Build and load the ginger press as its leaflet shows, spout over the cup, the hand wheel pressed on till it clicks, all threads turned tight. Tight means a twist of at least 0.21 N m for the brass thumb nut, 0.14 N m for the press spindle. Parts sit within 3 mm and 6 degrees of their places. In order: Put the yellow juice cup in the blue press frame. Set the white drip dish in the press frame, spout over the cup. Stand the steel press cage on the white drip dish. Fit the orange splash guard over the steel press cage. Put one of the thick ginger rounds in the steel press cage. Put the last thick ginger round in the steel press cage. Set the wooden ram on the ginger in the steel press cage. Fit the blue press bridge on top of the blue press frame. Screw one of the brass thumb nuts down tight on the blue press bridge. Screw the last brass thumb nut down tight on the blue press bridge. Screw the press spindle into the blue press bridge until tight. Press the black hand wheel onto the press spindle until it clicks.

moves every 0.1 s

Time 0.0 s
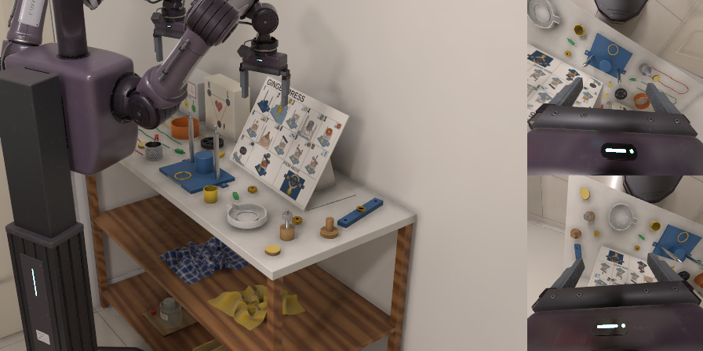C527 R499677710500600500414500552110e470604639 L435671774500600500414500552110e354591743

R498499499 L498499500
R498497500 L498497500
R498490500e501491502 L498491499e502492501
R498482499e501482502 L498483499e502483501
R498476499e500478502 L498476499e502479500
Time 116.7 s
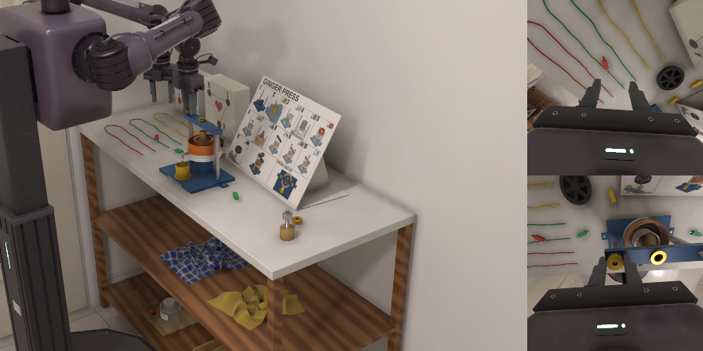C527 R441718797500600500551500414029e456625728 L412729851500600500598500482048e347629832

R501500498500559500500e497501503
R501500497500559500500e498501502
R501500497500559500500e498503503
R501500497500558500500e498503503
R501500497500559500500e497501503
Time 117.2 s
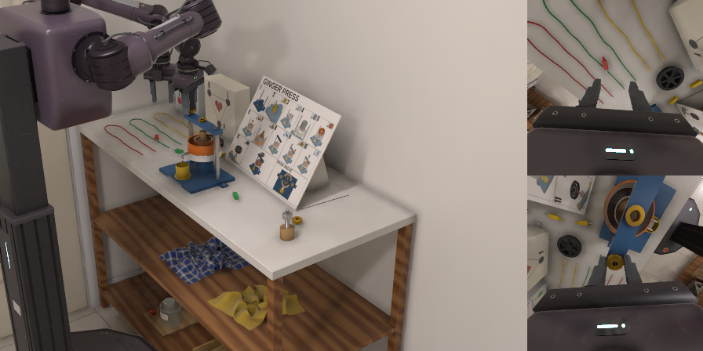C527 R441718797500600500444500417029e457625728 L412729852500600500598500482048e347629831

R501500497500559500500e496498503
R501500497500559500500e497501503
R501500497500559500500e498501502
R500500497500558500500e497501503
R500500497500559500500e498504503
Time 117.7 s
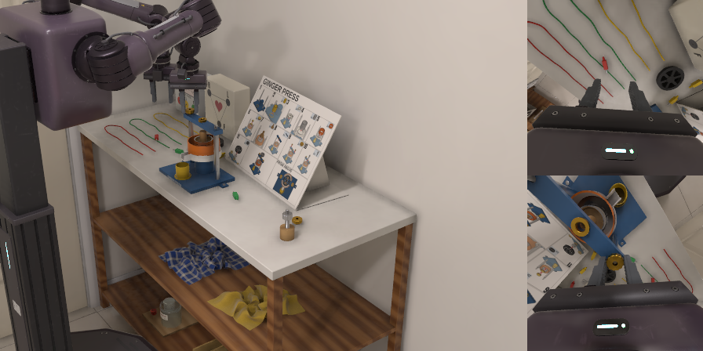C527 R441718798500600500401500514029e456625728 L412729852500600500598500482048e347629831

R500500497500555500500
R500500496500534500500
R500499497500512500500
hold
hold
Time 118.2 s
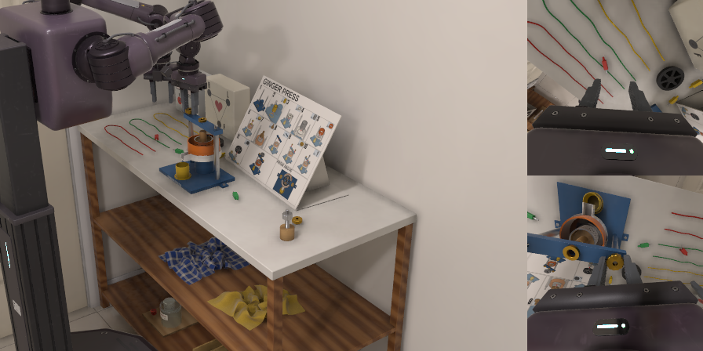C527 R441718797500600500422500562029e457627727 L412729852500600500598500482048e347629831

R500499497500499500510
R500499497500499500509
hold
hold
hold
hold
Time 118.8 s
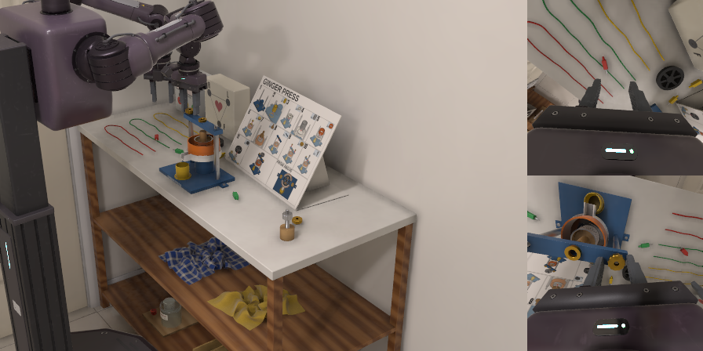C527 R441718797500600500422500562039e457627727 L412729851500600500598500482048e347629831

R499500499500487500500
R499500498500464500500
R499499498500448500500e492488504
R500499498500443500500
R500499498500442500500e489484504
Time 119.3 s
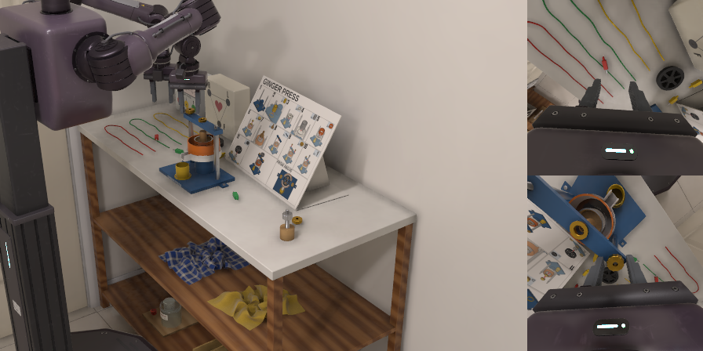C527 R441718797500600500400500498038e455622728 L412729852500600500598500482048e347629831

R499499498500443500500
R500499498500443500500
R500499498500443500500
R500499498500443500500
R500499498500443500500e495497502
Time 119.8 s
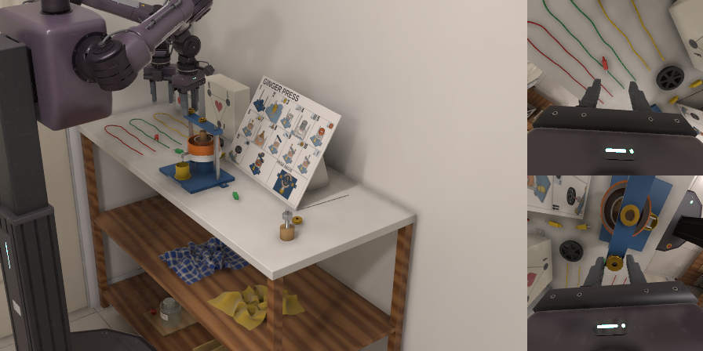C527 R441718797500600499446500416038e450614729 L412729852500600500598500482048e347629831

R499499498500442500500e500504502
R500500498500442501500e500504502
R500499499500443501500e497500502
R500499499501443500500e497500502
R499499498501443500500e498501502
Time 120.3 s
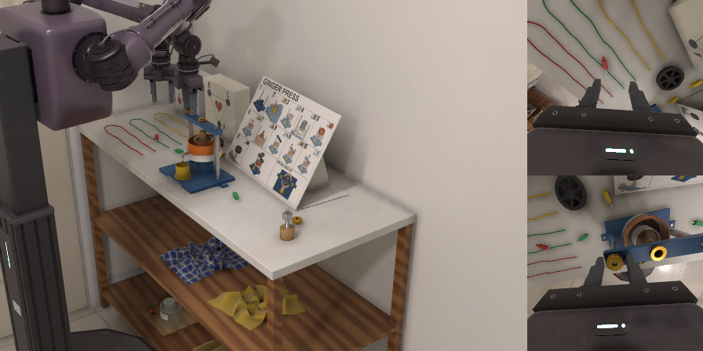C527 R441718797500600500559500419038e450614729 L412729852500600500598500482048e347629831

R500499497500443500500e499503502
R500499498500443500500e499503502
R500500498500443500500e499503502
R500500498500443500500e499503502
R500499498500443500500e499502502
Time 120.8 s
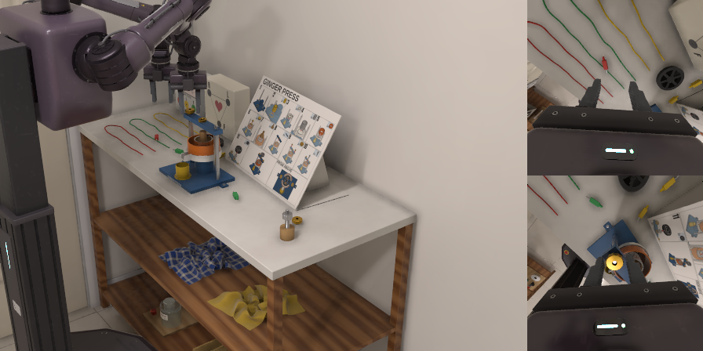C527 R441718797500600499599500515038e450614729 L412729852500600500598500482048e347629831

R500499499500443500500e498502502
R499499498500442500500e498502502
R499499498500442501500e499503502
R500499498500443501500e499502502
R500500498500443500500
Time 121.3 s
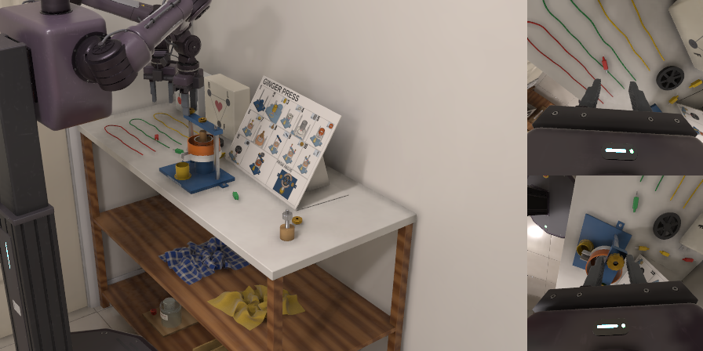C527 R441718797500600500532501595038e450614729 L412729851500600500598500482048e347629832

R500500498501443500500
R499499499500456500462
R500498499500479500500
R500499498
hold
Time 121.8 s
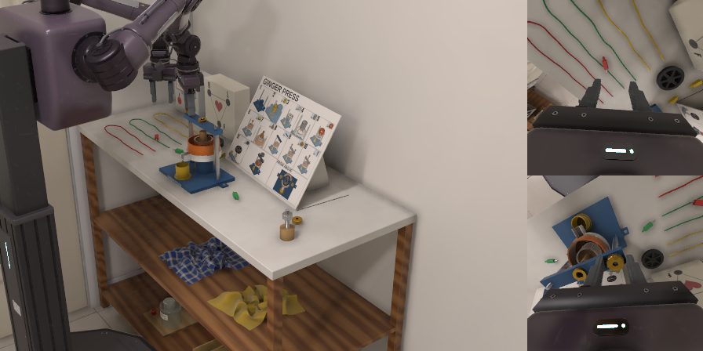C527 R441718797500600500471500596038e446609729 L412729852500600500598500482048e347629832

hold
R500499498500500500500
hold
hold
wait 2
R500499497500524500500
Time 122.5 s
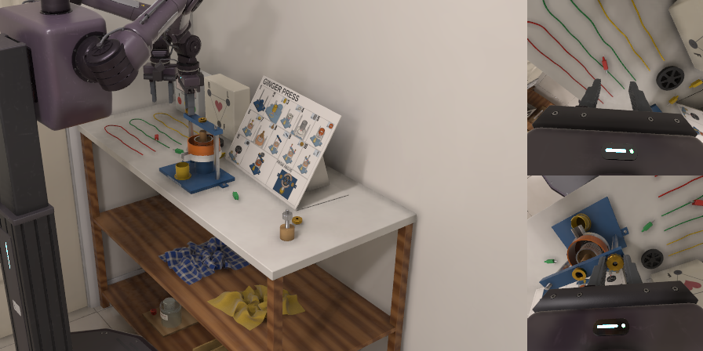C527 R441718797500600500475500597029e446609729 L412729852500600500598500482048e347629832

R500499497500547500500
R500499497500555500500
R500499497500556500500
R500499497500556500500
R500499497500556500500
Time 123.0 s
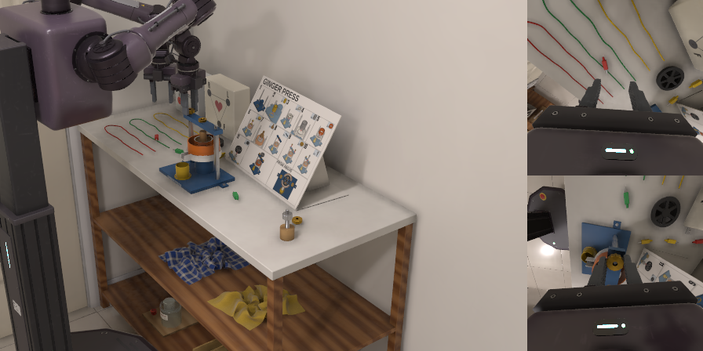C527 R441718797500600500571500570029e453617728 L412729852500600500598500482048e347629832

R500499497500556500500
R500499497500555500500
R500499497500555500500
R500499497500556500500e501513503
R500499497500556500500e498505503
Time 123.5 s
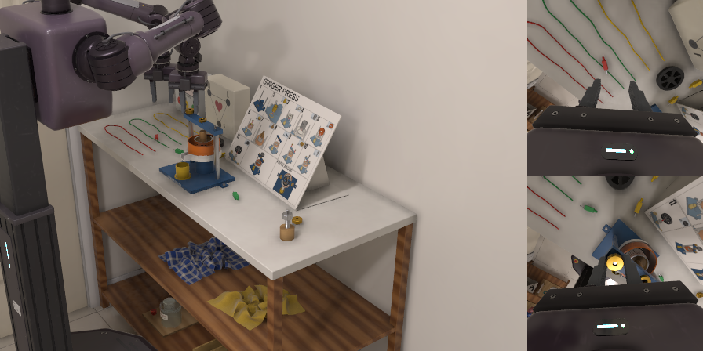C527 R441718797500600500596500472029e457625728 L412729852500600500598500482048e347629832

R500499497500556500500e497502503
R500499497500555500500e497501503
R500499497500555500500e497500503
R500499497500556500500e497501503
R500499497500556500500e497502503
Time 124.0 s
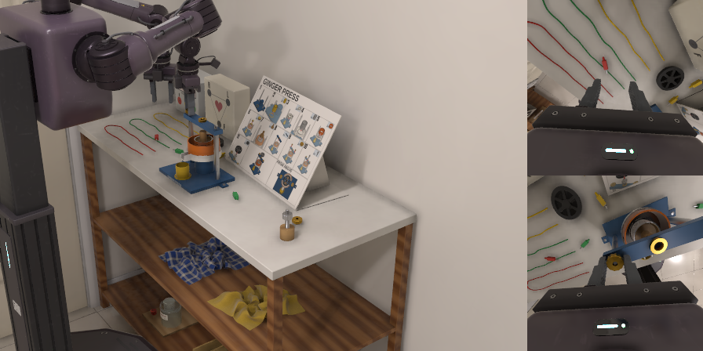C527 R441718797500600500533500406029e456625728 L412729852500600500598500482048e347629832

R500499497500556500500e498502502
R500499497500556500500e498504503
R500499497500555500500e498501502
R500499497500556500500e497501503
R500499497500556500500e497501503
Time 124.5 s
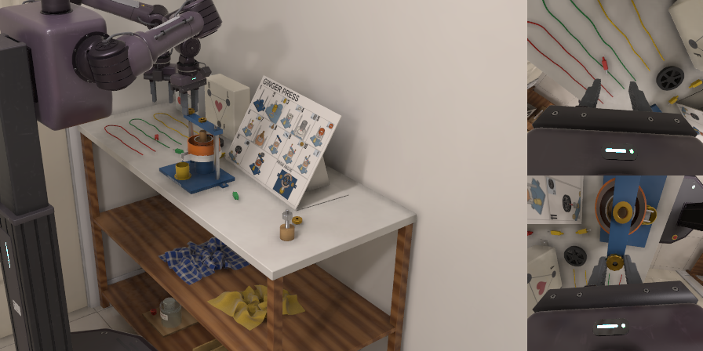C527 R441719797500600500426500432029e457625728 L412729852500600500598500482048e347629832

R500499497500556500500e497501503
R500499497500556500500e497501503
R500500498500553500500e498502502
R500500499500536500500
R500499499500517500500
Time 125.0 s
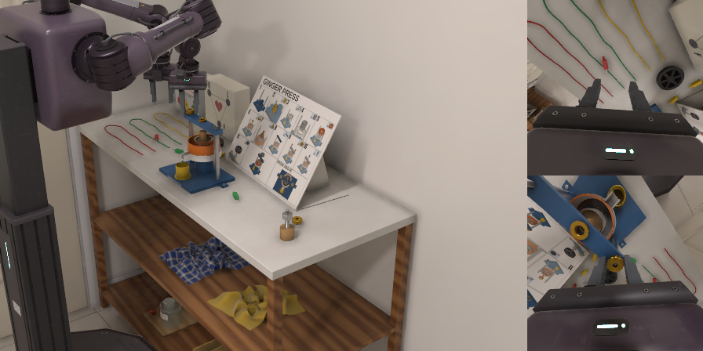C527 R441719797500600500400500509029e456625728 L412729851500600500598500482048e347629831

R500499499500506500500
hold
hold
R500499499501515500500e497500503
R500499499501527500500
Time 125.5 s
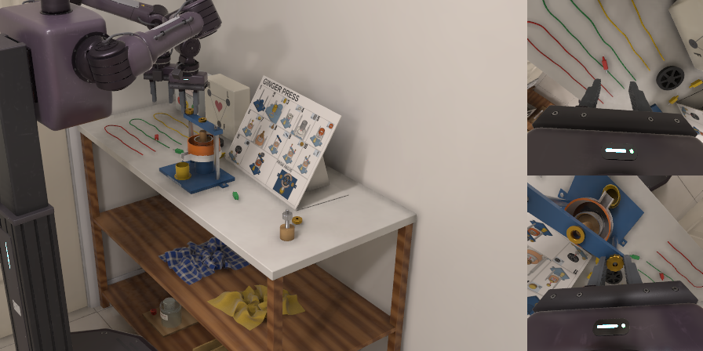C527 R441719797500600500403500525029e456626728 L412729851500600500598500482048e347629831

R500499498500520500500e498502502
R500499498500509500500
hold
hold
R500499498500512500500
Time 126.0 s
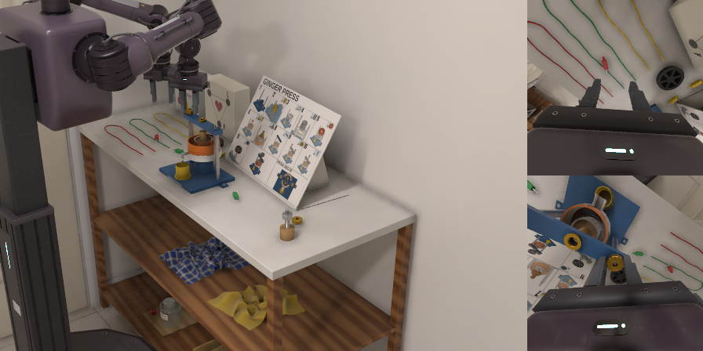C527 R441719797500600500407500538029e456626728 L412729851500600500598500482048e347629832

R500499498500522500500
R501499498500526500500
R501500498500524500500
R501500498500515500500
R500500497
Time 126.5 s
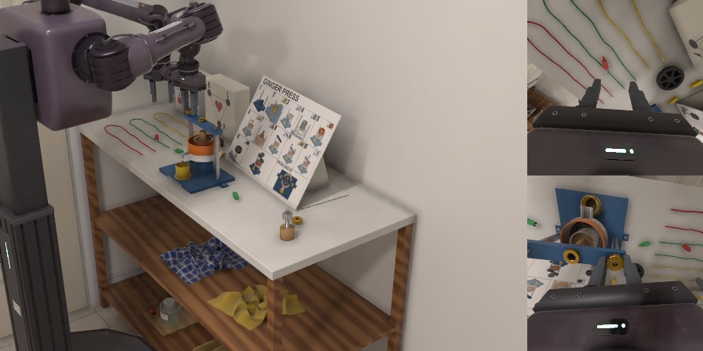C527 R441719797500600500427500568029e458629728 L412729852500600500598500482048e347629832

hold
hold
R500500498500501500510
hold
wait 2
R500499498
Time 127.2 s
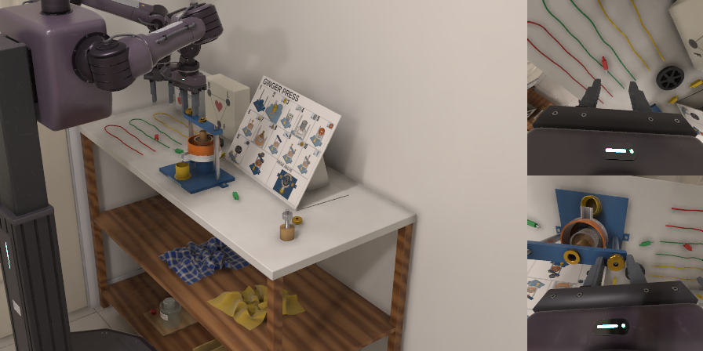C527 R441719797500600500427500569039e458629728 L412729851500600500598500482048e347629831

hold
R499492498
R500480497500498500500e496482499
R506473488500491500506e502473491
R516476474500481500500e514475478
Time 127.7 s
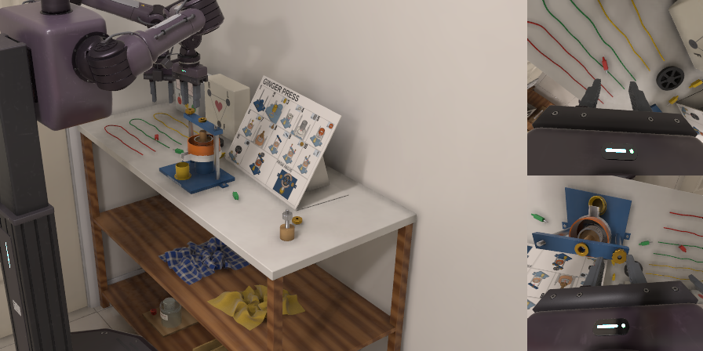C527 R443710794500600500421500561039e458622725 L412729852500600500598500482048e347629832

R524484462500472500500e522479468
R529492456500466500500e523483463
R531498455500464500500e521487462
R531502455500463500500e519490461
R530505456500463500500e516492462
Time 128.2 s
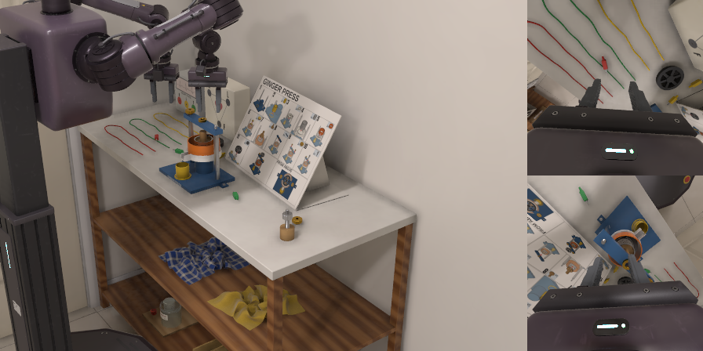C527 R459708771500600500400500500045e471613704 L412729851500600500598500482048e347629831

R531508457499464500500e513495464
R532511458499464500500e510497467
R533515460500465500500
R534518462500466500500e512512468
R535521463500466500500e514523468
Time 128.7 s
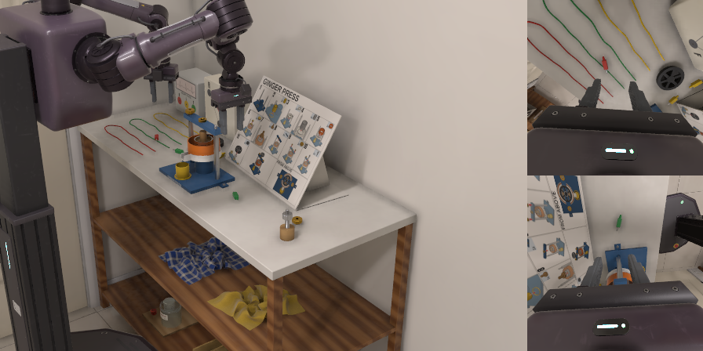C527 R477716749500600500422500438045e477613683 L412729851500600500598500482048e347629832

R534523464500467500500e513529470
R534524465500468499500e508522475
R533525466500468499500e505520477
R533525467500468500500e505526477
R532525466500468500500e503524478
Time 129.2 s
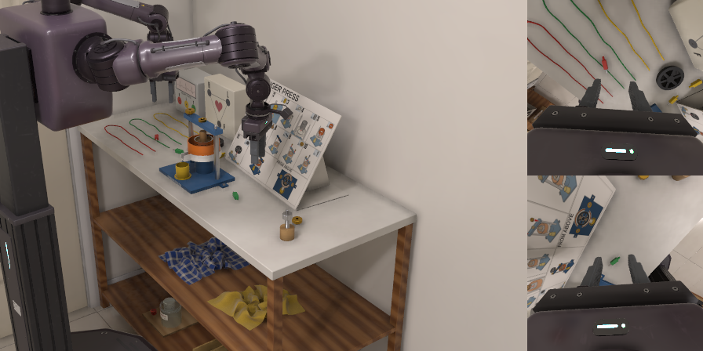C527 R496730730499600500471500404045e482626667 L412729851500600500598500482048e347629832

R532526466500468499500e501519481
R532526466500468499500e501520485
R532526466500469500500e500517487
R531527466500469500500e500516491
R531527467500468499500e500520494 L498500499500499500500
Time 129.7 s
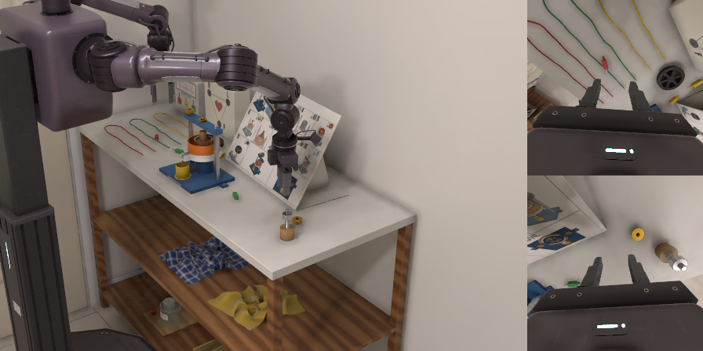C527 R514746712499600500530500405045e481637657 L412729851500600500598500483048e347630832

R528523469501471499500e500516497 Le504500499
R522520474500476500500e500511502 Le504502500
R515512483500484500500
R506504493500493499500
hold
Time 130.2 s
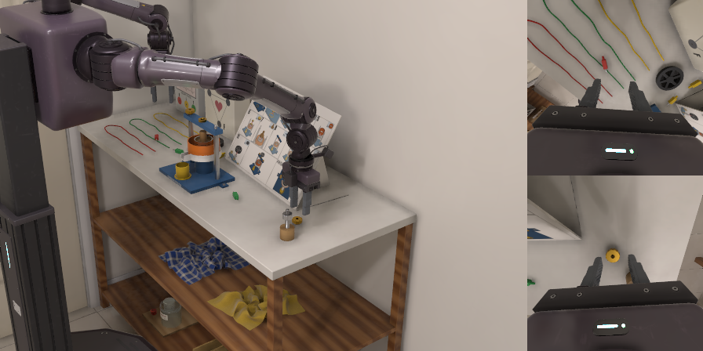C527 R523754702500600500558500419045e481642656 L413729851500600500599500483048e347629832

hold
R498499500
hold
hold
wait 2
R498499502
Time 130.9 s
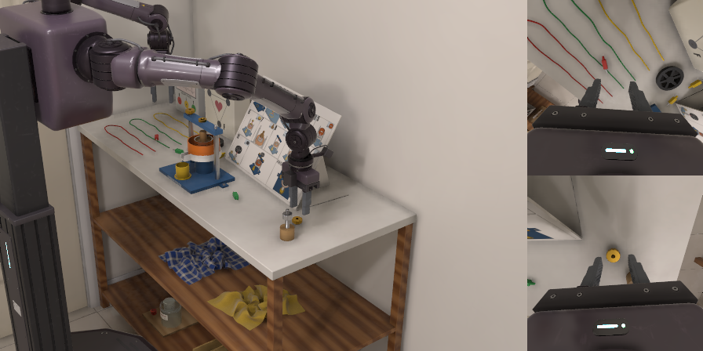C527 R523754702500600500558500418045e481641656 L412729851500600500599500483048e347629832

R497499502
hold
hold
R497510498
R495520498501500500500
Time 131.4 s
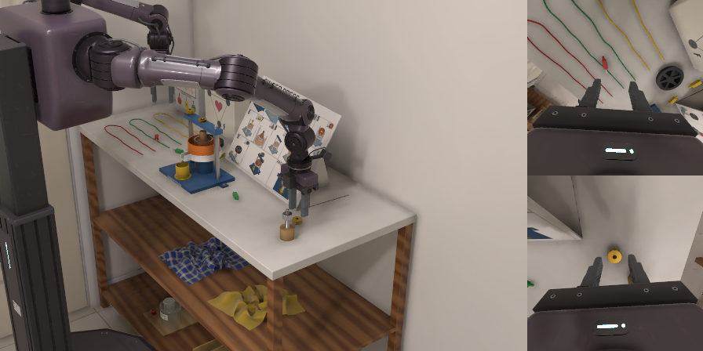C527 R522757702500600500558500418045e481642656 L412729851500600500599500483048e347629832

R496522498
R498517500
R499509500
hold
hold
R498499499500500500460
